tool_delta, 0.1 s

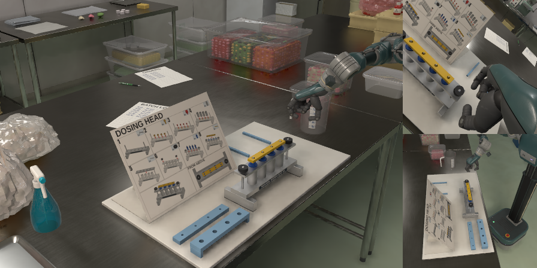R 332 638 1350, -5 99 -9, -88 0 47, 19, tips 16 23 106, 17 71 108, 6 44 74, -10 40 66, -21 39 60. Base. Camera 861, -1 45 89, 100 1 0

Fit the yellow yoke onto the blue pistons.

done
